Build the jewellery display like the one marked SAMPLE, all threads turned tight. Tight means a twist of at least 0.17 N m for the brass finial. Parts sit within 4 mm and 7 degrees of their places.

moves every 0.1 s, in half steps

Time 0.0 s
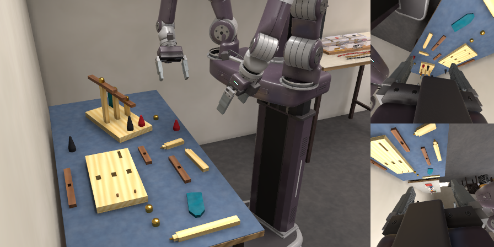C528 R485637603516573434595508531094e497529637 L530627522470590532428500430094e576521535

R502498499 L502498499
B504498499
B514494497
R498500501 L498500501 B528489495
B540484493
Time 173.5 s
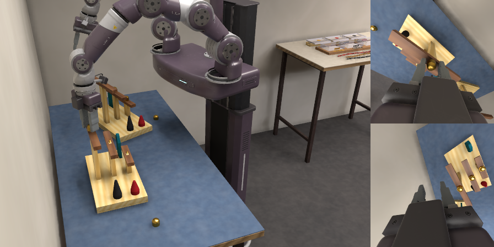C528 R385621646466594500591533526040e456519646 L415649530498600500418498557034e469551548

L504498500502380499500
L503498501502380499500
L502498499500380500500
L502498499500380500500
L503498501500380500500
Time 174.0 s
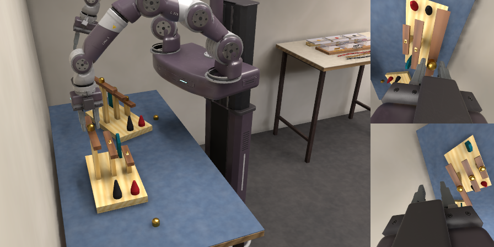C528 R385621646466594500591533526040e456519646 L415649530499600501412499453034e468550547

L503498501500388500500
L502498499501430502500
L502498499501474502500
hold
hold
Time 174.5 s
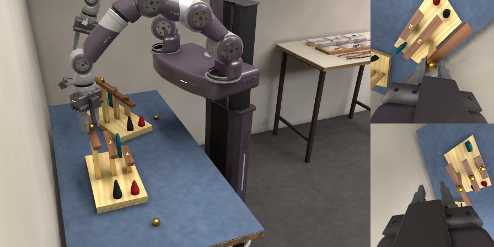C528 R385621646466594500591533526040e456519646 L415649530498600501439500420034e468550547

L503498501500550500466
L503498501498598501500
L502500499498618501500
L502500499498618501500
L502500499500620500500
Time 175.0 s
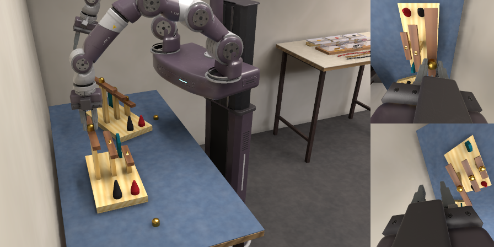C528 R385621646466594500591533526040e456519646 L415649530499600501400499496024e468550547

L502500499500620500500
L502500499498620501500
L503500501499620503500
L503500501501620502500
L502500499500620500500
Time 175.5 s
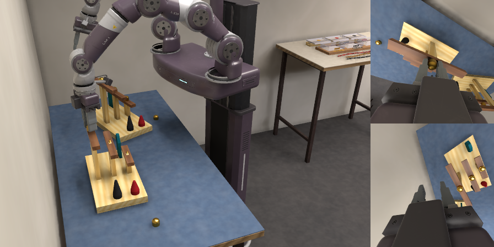C528 R385621646466594500591533526040e456519646 L415649530499600501451499587024e468551547

L502498499500620500500
L503498501498620501500
L504500500498620501500
L504500498498620501500
L502500499498620501500
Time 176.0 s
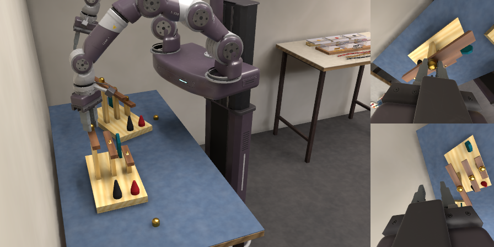C528 R385621646466594500591533526040e456519646 L415649530499600501555500583024e468551547

L502500499498620501500
L502498499499620503500
L502498499499618503500
L502498499499620503500
L502498499499620503500
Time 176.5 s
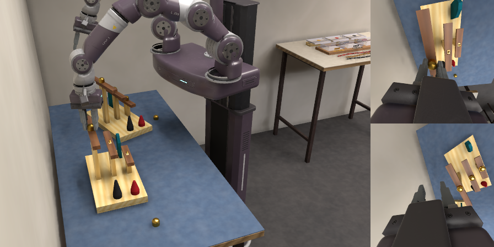C528 R385621646466594500591533526040e456519646 L415650530499600501599501489024e468551547

L500498500499620503500
L500498500499612503500
L503498501498570501500
L503498501500526500500
hold
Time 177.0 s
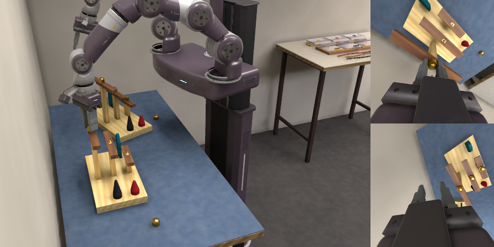C528 R385621646466594500591533526040e456519646 L415650530499600500573501432024e468551548

hold
L502498499501452502510
L502498499501404502500
L503498501502380499500
L504498500502380499500
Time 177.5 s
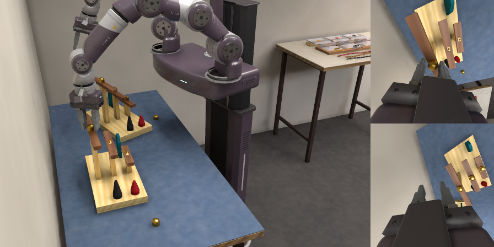C528 R385621646466594500591533526040e456519646 L415649530499600501600501491034e468551547

L502500499500380500500
L502500499500380500500
L503498501502380499500
L504498500502380499500
L504498500500382500500
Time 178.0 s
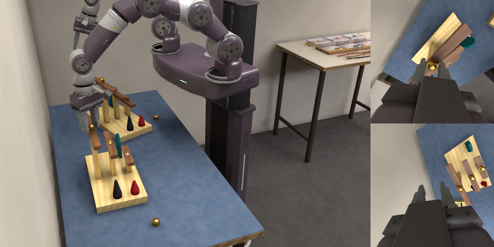C528 R385621646466594500591533526040e456519646 L415650530499600501553500585034e468551547

L503498501500380500500
L502498499502380499500
L502498499502380499500
L502498499500380500500
L503498501500382500500
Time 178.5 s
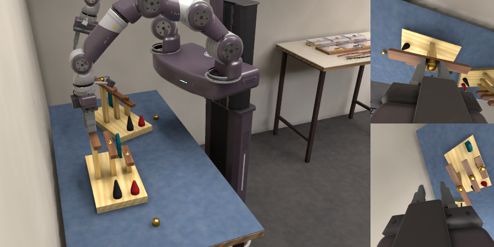C528 R385621646466594500591533526040e456519646 L415650530499600500449499586034e468551547

L503498501500380500500
L503498501503380501500
L503498501503380501500
L504498498500380500500
L504498498500380500500
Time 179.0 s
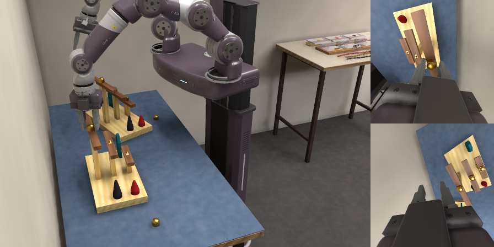C528 R385621646466594500591533526040e456519646 L415650530499600500400499494034e468551547

L503498501500380500500
L503498501502380499500
L502498499500388500500
L502500499500428500500
hold
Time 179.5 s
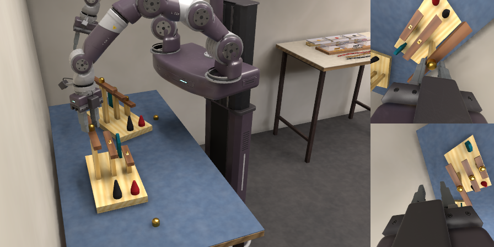C528 R385621646466594500591533526040e456519646 L415650530499600501440500420034e468551547

hold
hold
L503498501501548502466
L503498501501596502500
L504498498498618501500
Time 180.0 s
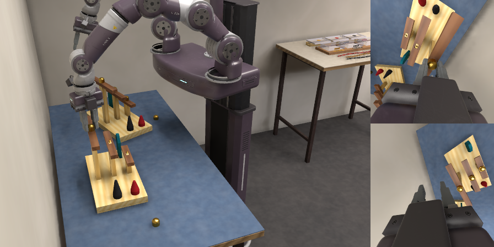C528 R385621646466594500591533526040e456519646 L415650530499600501411499454024e468551547

L504498498498620501500
L502498499498620501500
L502498499498620501500
L502498499498620501500
L502498499500620500500
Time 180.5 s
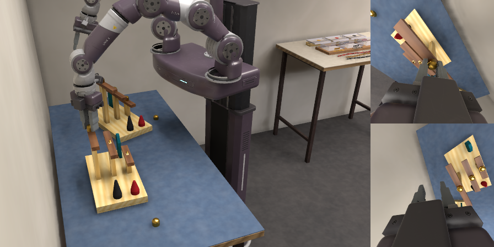C528 R385621646466594500591533526040e456519646 L415650530499600500418499558024e468551548

L503498501500620500500
L503498501501620502500
L503498501499620503500
L502496499498620501500
L502496499498620501500
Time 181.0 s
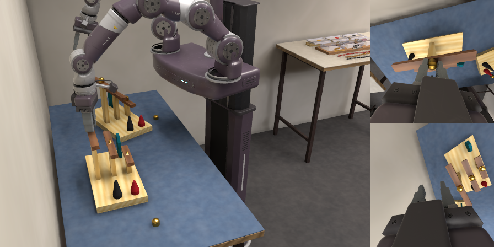C528 R385621646466594500591533526040e456519646 L415650530499600501515499599024e468551547

L502498499498620501500
L502498499498620501500
L503498501498620501500
L502498499498620501500
L502498499498620501500
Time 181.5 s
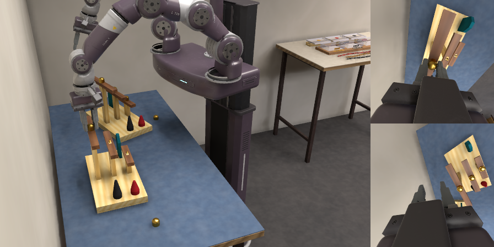C528 R385621646466594500591533526040e456519646 L415650530499600501595500532024e468551547

L502498499499620503500
L502496499499620503500
L502496499499620503500
L502496499499612503500
L503498501501572502500
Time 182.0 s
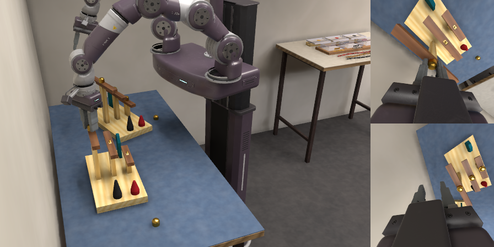C528 R385621646466594500591533526040e456519646 L415650530499600501576501435024e468551547

hold
hold
L503498501500500500500
hold
hold
L503498501501456502510
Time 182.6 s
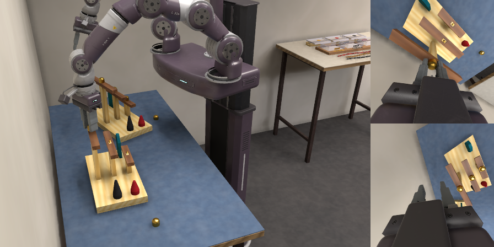C528 R385621646466594500591533526040e456519646 L415650530499600501573501431024e468551548

L503496501501412502500
L502496499500394500500
L502498499502392499500
L502500499502392499500
L504500500500392500500
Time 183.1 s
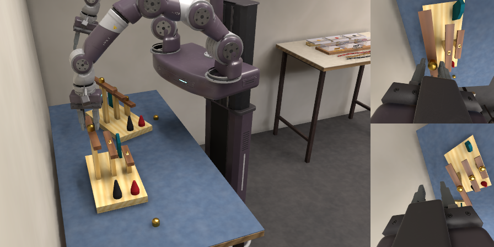C528 R385621646466594500591533526040e456519646 L415650530499600501599501514034e469551547

L504498500500394500500
L503498501502394499500
L502498499502392499500
L502498499500392500500
L502498499500392500500
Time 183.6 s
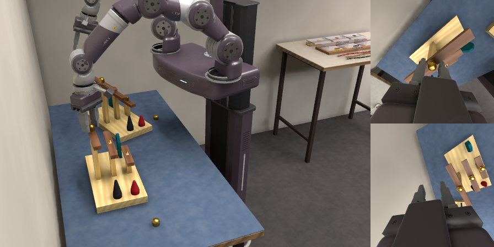C528 R385621646466594500591533526040e456519646 L415650530499600501543500590034e469551548

L503498501500400500500
L503498501500436500500
hold
hold
hold
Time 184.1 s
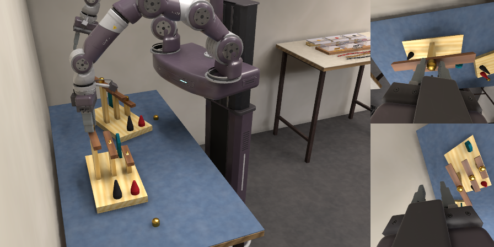C528 R385621646466594500591533526040e456519646 L415650530499600500497500600034e469551548

L504498498500500500466
hold
hold
L503498501
L503498501500512500500
L503498501500534500500
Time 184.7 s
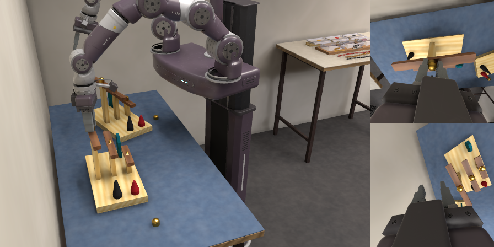C528 R385621646466594500591533526040e456519646 L415650530499600500500500600024e469551548

L503498501501548502500
L503498501501552502500
L502498499500554500500
L502498499500554500500
L502498499500554500500
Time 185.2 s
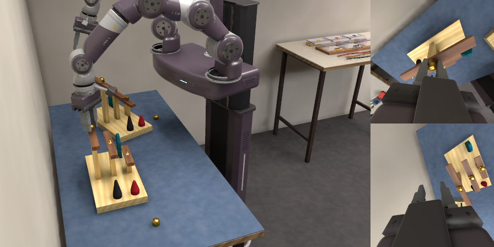C528 R385621646466594500591533526040e456519646 L415650530499600501545500589024e469551547

L503498501500554500500
L503498501498554501500
L504498500498552501500
L504498498500552500500
L502498499500554500500
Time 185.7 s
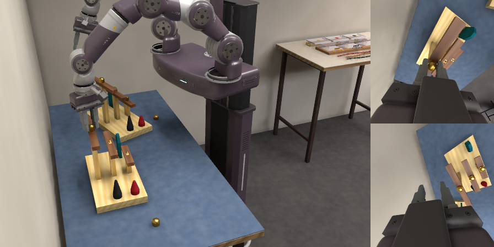C528 R385621646466594500591533526040e456519646 L415650530499600501582500558024e469551547

L502498499498554501500
L502498499499554503500
L502498499501554502500
L502498499501552502500
L503498501498552501500
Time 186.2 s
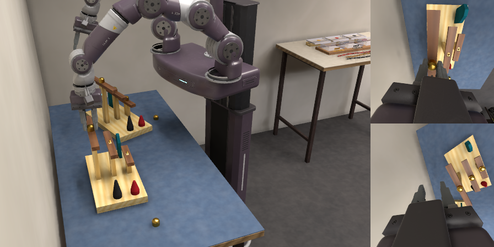C528 R385621646466594500591533526040e456519646 L415650530499600501599501512024e468552547

L503498501498554501500
L503498501499546503500
L502498499501532502500
L502498499500484500500
hold
